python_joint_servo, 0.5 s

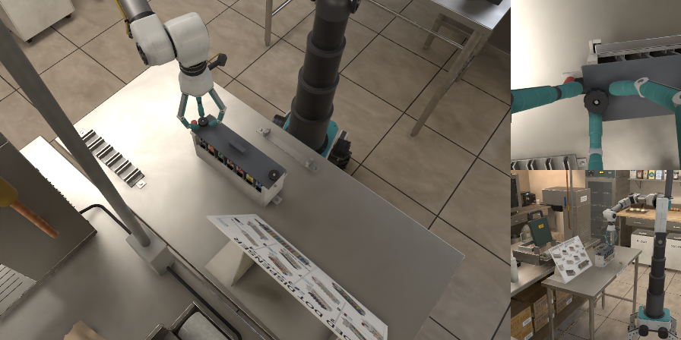R joints 83 52 -104 104 -99 72 -163, 451 -195 132, 0 0 -100, 79 61 0, 34, tips 0 -23 199, 20 12 199, -20 11 200. Torso joints 536. Base. Camera 964 184 998, -44 -19 -88, -42 91 1
arm.servo_j([1.457, 0.905, -1.819, 1.821, -1.733, 1.263, -2.850])
arm.gripper.move(0.034)
arm.move_thumb(0.000, -0.023, 0.199)
arm.move_index(0.020, 0.012, 0.199)
arm.move_middle(-0.020, 0.011, 0.200)
torso.move(0.536)
base.move(0.000, 0.000, 0.000)

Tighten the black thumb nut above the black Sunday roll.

arm.servo_j([1.456, 0.905, -1.819, 1.820, -1.734, 1.262, -2.850])
arm.gripper.move(0.023)
arm.move_thumb(0.000, -0.017, 0.199)
arm.move_index(0.014, 0.008, 0.199)
arm.move_middle(-0.018, 0.010, 0.199)
